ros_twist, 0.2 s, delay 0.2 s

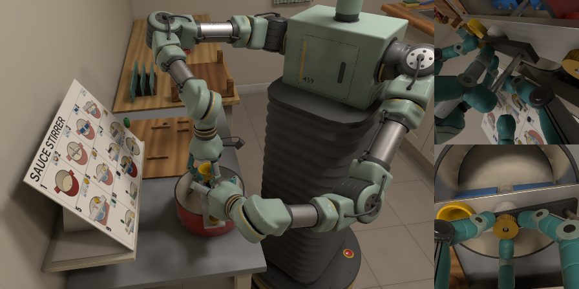R 467 -131 151, 1 0 -100, 98 20 1, 29, tips 0 -22 146, 20 11 146, -19 11 147. L 520 -78 166, -28 -84 -47, 39 35 -85, 9, tips 0 0 146, 16 -10 108, -16 -10 108. Base. Camera 926 350 788, -57 -54 -62, -67 74 -3

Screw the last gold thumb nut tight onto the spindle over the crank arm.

right_twist: {linear: {x: 0.000, y: 0.000, z: 0.000}, angular: {x: 0.00, y: 0.00, z: 0.00}}
right_gripper: {position: 0.011}
right_thumb: {thumb_x: 0.000, thumb_y: 0.001, thumb_z: -0.005}
right_index: {index_x: -0.010, index_y: -0.007, index_z: -0.008}
right_middle: {middle_x: 0.003, middle_y: -0.007, middle_z: -0.007}
left_twist: {linear: {x: 0.000, y: 0.000, z: 0.000}, angular: {x: 0.00, y: 0.00, z: 0.00}}
left_gripper: {position: 0.010}
left_thumb: {thumb_x: 0.000, thumb_y: 0.000, thumb_z: 0.000}
left_index: {index_x: 0.000, index_y: 0.000, index_z: 0.000}
left_middle: {middle_x: 0.000, middle_y: 0.000, middle_z: 0.000}
cmd_vel: {linear: {x: 0.000, y: 0.000}, angular: {z: 0.00}}
